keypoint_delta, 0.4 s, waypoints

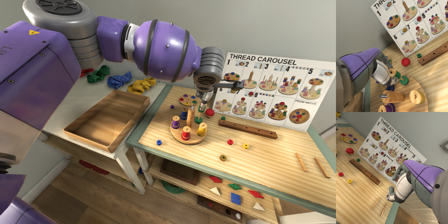R 466 204 199, 0 100 0, 17 0 99, 12, tips 17 28 106, 18 66 108, 6 43 74, -10 40 66. L 147 305 368, -1 100 0, -34 -1 -94, 14, tips 16 -26 125, 16 -65 126, 7 -44 63, -10 -43 56. Base. Head 20 43. Camera 436, 0 68 73, 100 0 0

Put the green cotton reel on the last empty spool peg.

R500500500499500496501500504t500500500i499500500m500500500r500500500 L500505500505500513496500487t501490498i501509498r500500500 B500500500
